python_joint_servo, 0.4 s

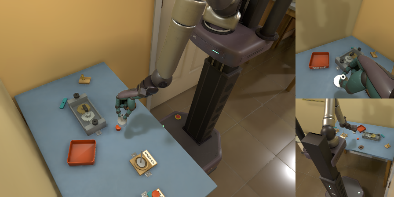R joints -19 62 -9 112 48 -33 37, 539 6 149, 35 18 -92, 47 -88 1, 2, tips 15 34 124, 16 57 125, 7 45 63, -10 43 56, -22 41 51. Torso joints 880. Base. Camera 834 506 899, -43 -51 -74, -80 59 6
arm.servo_j([-0.326, 1.084, -0.157, 1.962, 0.838, -0.584, 0.646])
arm.gripper.move(0.002)
arm.move_thumb(0.015, 0.034, 0.124)
arm.move_index(0.016, 0.057, 0.125)
arm.move_middle(0.007, 0.045, 0.063)
arm.move_ring(-0.010, 0.043, 0.056)
arm.move_little(-0.022, 0.041, 0.051)
torso.move(0.880)
base.move(0.000, 0.000, 0.000)

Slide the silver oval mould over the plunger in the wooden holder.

arm.servo_j([-0.313, 1.033, -0.094, 1.987, 0.532, -0.607, 0.623])
arm.gripper.move(0.000)
arm.move_thumb(0.017, 0.049, 0.118)
arm.move_index(0.019, 0.042, 0.119)
arm.move_middle(0.007, 0.044, 0.063)
